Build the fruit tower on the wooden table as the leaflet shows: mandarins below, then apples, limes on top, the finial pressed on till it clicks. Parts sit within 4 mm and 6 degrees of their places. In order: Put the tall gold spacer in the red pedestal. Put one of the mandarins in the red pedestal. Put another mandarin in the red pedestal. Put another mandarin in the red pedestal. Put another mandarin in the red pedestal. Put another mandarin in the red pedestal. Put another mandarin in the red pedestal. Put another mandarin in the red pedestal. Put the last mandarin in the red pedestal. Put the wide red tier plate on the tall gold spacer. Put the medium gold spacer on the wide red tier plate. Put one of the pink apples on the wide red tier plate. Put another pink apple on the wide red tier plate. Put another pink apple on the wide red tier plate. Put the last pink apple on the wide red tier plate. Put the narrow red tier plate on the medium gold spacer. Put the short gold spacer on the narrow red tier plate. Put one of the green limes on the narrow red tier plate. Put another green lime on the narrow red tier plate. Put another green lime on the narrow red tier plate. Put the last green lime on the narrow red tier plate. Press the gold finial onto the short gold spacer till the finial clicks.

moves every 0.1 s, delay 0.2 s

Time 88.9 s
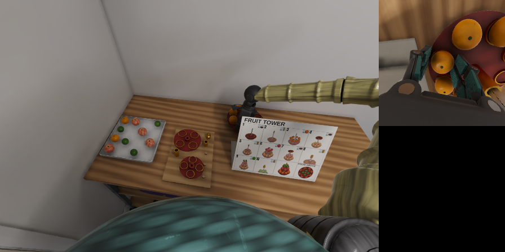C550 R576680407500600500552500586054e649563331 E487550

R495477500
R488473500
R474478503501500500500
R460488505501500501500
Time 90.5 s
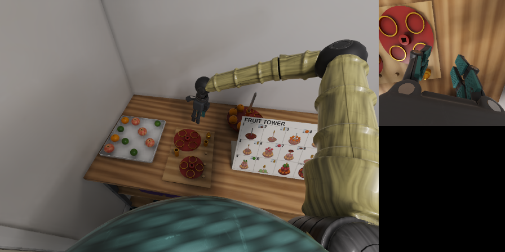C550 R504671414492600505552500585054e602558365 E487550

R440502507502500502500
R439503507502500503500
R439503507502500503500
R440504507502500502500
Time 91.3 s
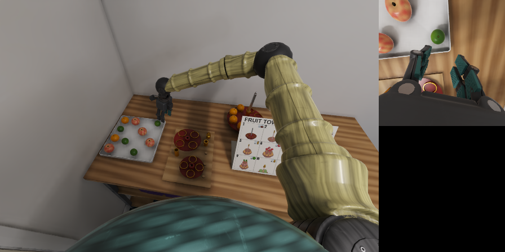C550 R452674420486599508552500585054e558566376 E487550

R439503508503500503500
R440504507
R440503507502500502500
R440503507502500503500
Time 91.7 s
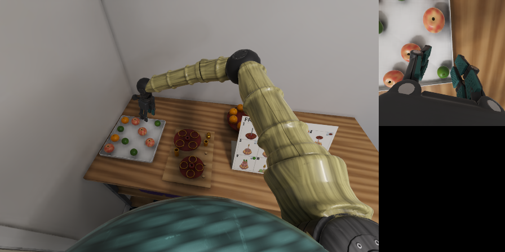C550 R425676423483598510552500586054e535573375 E487550

R443503508503500503500
R448503507
R460502505502500502500
R475501504
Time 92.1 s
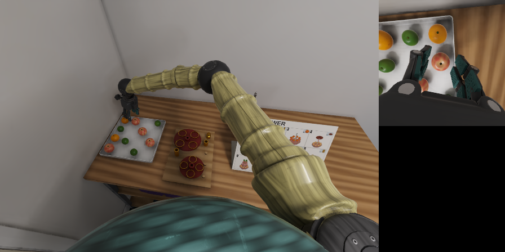C550 R400677426480597512552500586054e511581370 E487550

R490500504
hold
R501500501
hold
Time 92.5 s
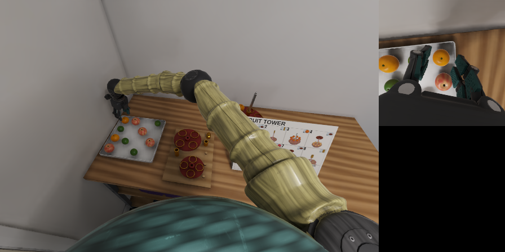C549 R390678427479597513552500586054e504584367 E487550

R500500500
R500504500
R500509500
R500517500
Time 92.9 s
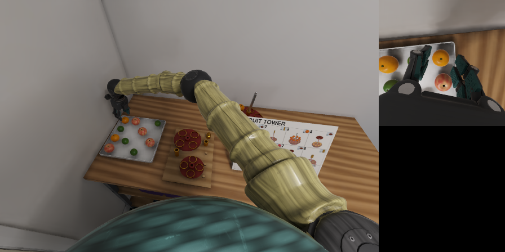C549 R390678427478597513552500586054e504584367 E487550

R500521500
R500521500
R500518500
R500512500
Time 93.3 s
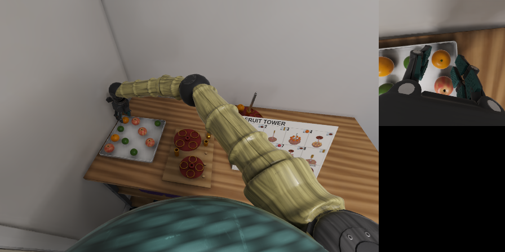C549 R390686427479597513552500586054e502590366 E487550

R500507499501501500487
hold
hold
hold
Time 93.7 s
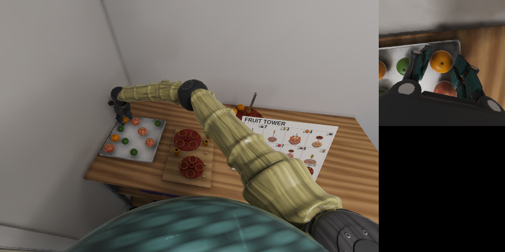C549 R390690427478597514552500585047e501592365 E487550

R500499500
R500493500500500500495
R500485500
R503474501
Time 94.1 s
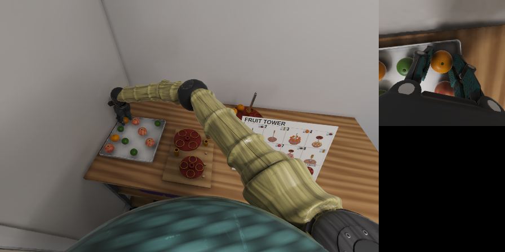C549 R390690427479597514552500585045e502591365 E487550

R507467501
R520468503
R535477504
R551485507
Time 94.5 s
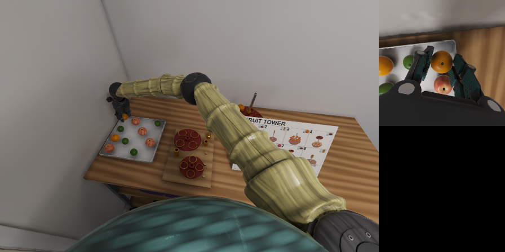C549 R393679427478597514552499585045e509582369 E487550

R560491508
R564494508
R564494507
R565494508
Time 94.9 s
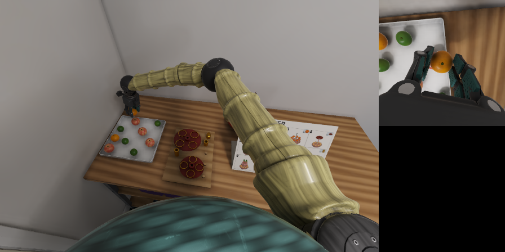C550 R414673430478596515552499585045e532574375 E487550

R565494508
R565494508
R564494508499499500500
R564494508
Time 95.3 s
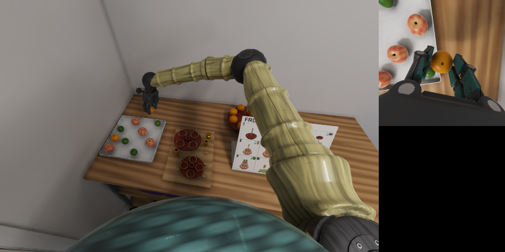C549 R442670433478596514552499585045e558568376 E487550

R564494507499500500500
R565494508
R565494508
R563494507
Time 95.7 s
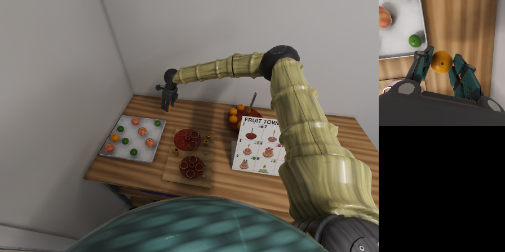C550 R469668437478596514552500585045e581565372 E487550

R563494507
R563494508
R564493508
R563493507e542502480
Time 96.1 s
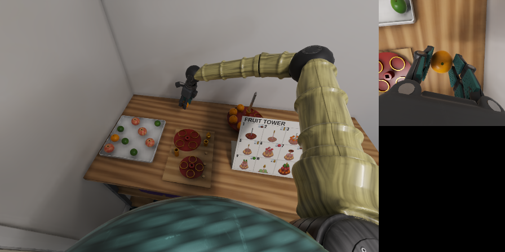C550 R497665440478596514552500585045e602563365 E487550

R563494507e540503479
R562494507e538503478
R563494508
R563493507
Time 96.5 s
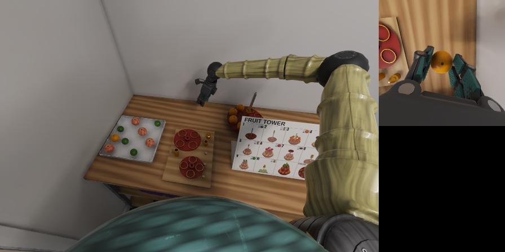C550 R524662444478596514552500586045e620564356 E487550

R562494507
R562493507
R562493507
R562493507
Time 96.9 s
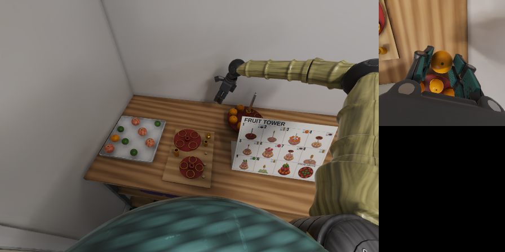C549 R552660447477596514552500586045e633565346 E487550

R562494507
R561497502
R557502496
R547513488
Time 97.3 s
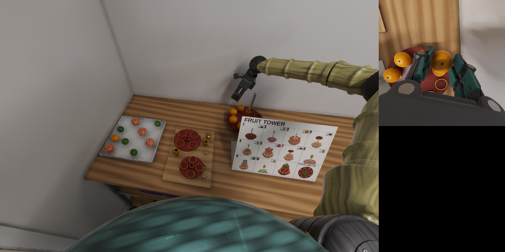C550 R579658450477596513552500586045e643566338 E487550

R536523482
R522530484
R510531490e505514495
R503524495
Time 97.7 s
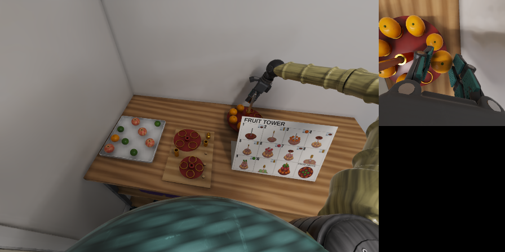C549 R598665445478597514552500585045e650570330 E487550

R500515498
R499505499
hold
R499499499
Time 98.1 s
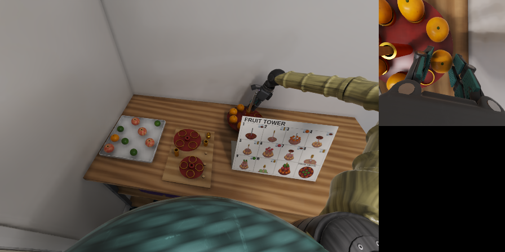C550 R600674443478597513552500586045e650573330 E487550

hold
hold
hold
R499498500
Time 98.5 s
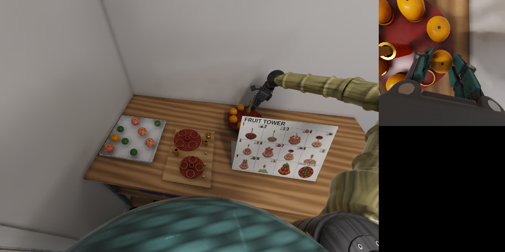C550 R600674443478597514552500585045e650573330 E487550

R498498500
hold
R499499499
hold
hold
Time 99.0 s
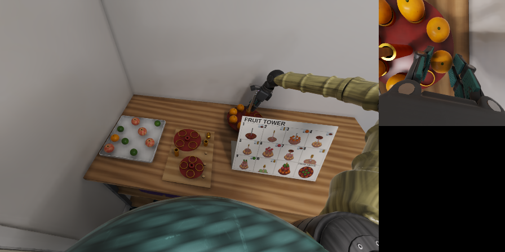C550 R599674443478597514552500585045e650573330 E487550

R499501500
R499504500
R500507500
R500509500
R500507500
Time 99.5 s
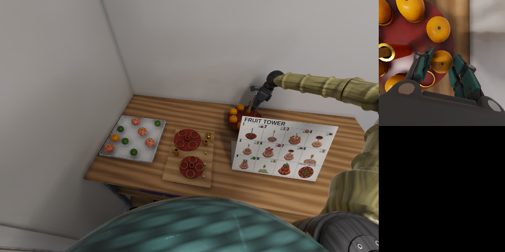C550 R600676443478597513552500585045e649573331 E487550

R499504499500500500510
R499501499500500500509
R499500499
hold
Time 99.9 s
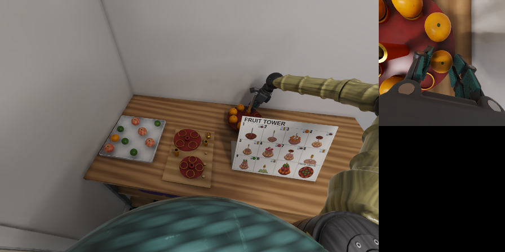C550 R600678443478597513552500585054e649574331 E487550

R499499499
R499493500
R499485500
R496476502500501500500
R491471506500502500500
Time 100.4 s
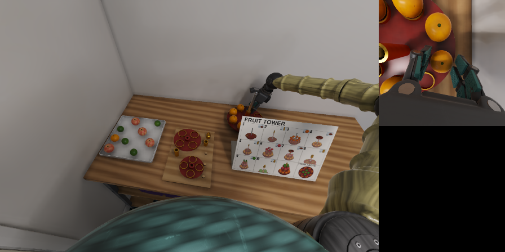C550 R599677443478597514552500585054e649573331 E487550

R479476513500503499500
R465486517500505499500
R452494513500507500500
R446499503500508500500
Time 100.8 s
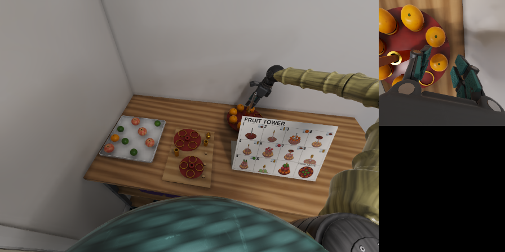C549 R593667448479597515555500583054e645569335 E487550

R441500492500508500500
R440501486500508500500
R440502483500509500500
R441503482500509500500e483495514
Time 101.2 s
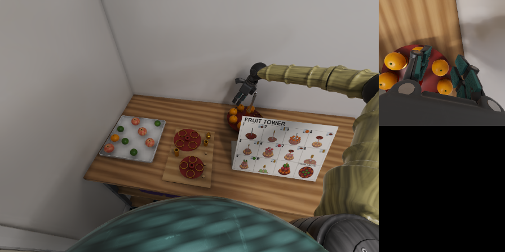C549 R570667447480597517565500576054e638566343 E487550

R441503482500508500500e480496516
R442503482500508500500e477496518
R440502482500508500500e473495520
R440503481500508500500e470496521
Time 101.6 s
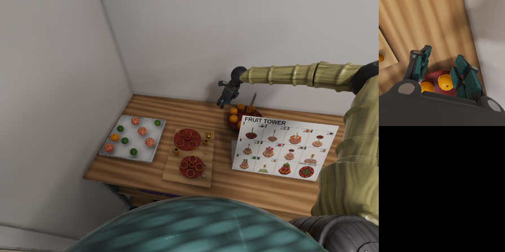C550 R545667440483597519574500567054e629563350 E487550

R441503482500508501500e468497521
R441503482500508501500e467497520
R441504481500508500500e463500521
R441502482500508500500
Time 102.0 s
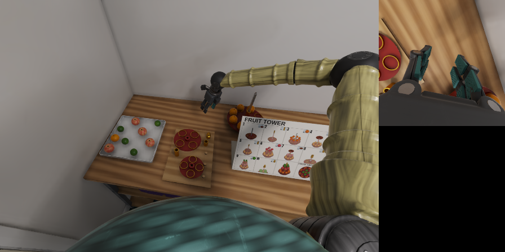C549 R520670432485597521582500558054e615562359 E487550

R441502483500508500500
R441503482501508500500
R441503482501508500500
R442503482500508500500
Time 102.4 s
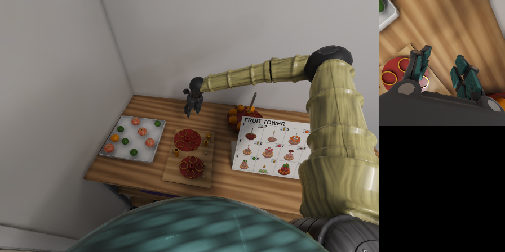C549 R494671424488597522588500547054e596562368 E487550

R442503482500506500500e451507514
R441503481500504501500
R441503482
R441503482
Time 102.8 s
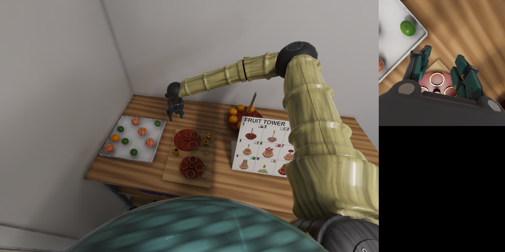C549 R469673416491597524593499538054e576564374 E487550

R441504481
R441503481
R442502482
R441502482e447512499
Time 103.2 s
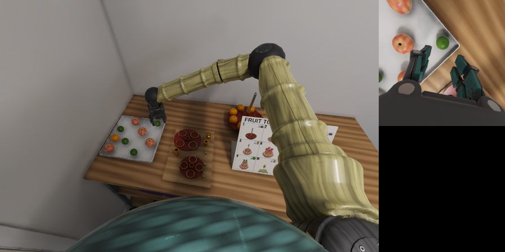C549 R444674408491597524593500537054e553566376 E487550

R441503482
R441504482
R441504481
R442503481501500500503
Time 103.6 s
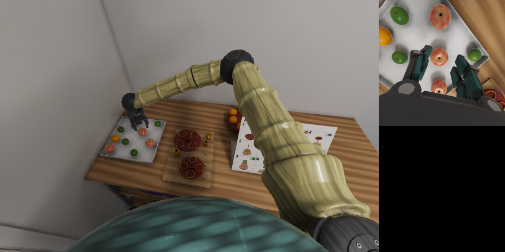C549 R418677401491597523593500537054e530572375 E487550

R444503482
R448502484
R461502488
R475501492500500501503
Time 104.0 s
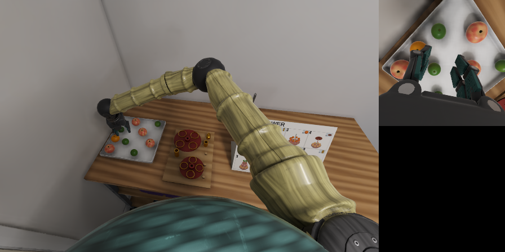C549 R394679393491597524593499536054e507577369 E487550

R490500497
hold
hold
hold
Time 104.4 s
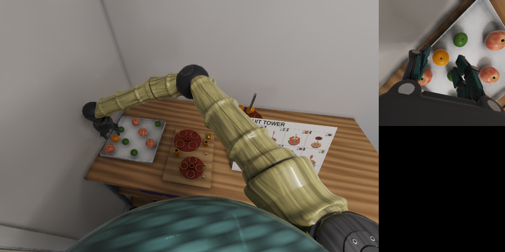C549 R384679390491597524593500536057e501578366 E487550

hold
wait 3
R501500500
hold
hold
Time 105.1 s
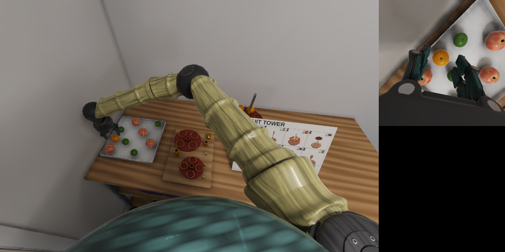C549 R385679390490597524593500536057e501578366 E487550

R500500500
hold
R500501500
R500504500
R499509500
R499516500
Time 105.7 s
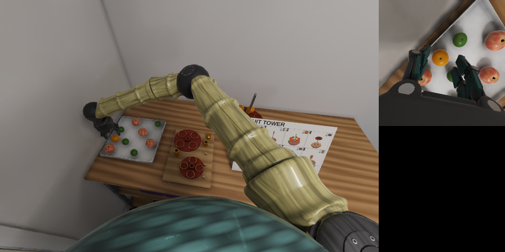C549 R385680390490597524593500536057e501579366 E487550

R499522500
R500522500
R500518500
R500512499
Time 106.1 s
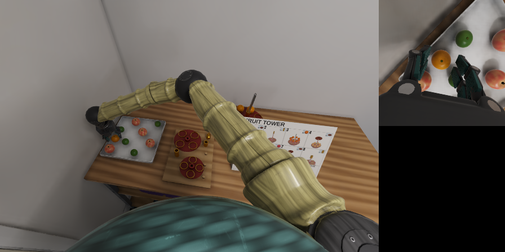C549 R384688390491597524593500536057e500584365 E487550

R500506499501500500484
hold
R500501499500500500500
R500500500
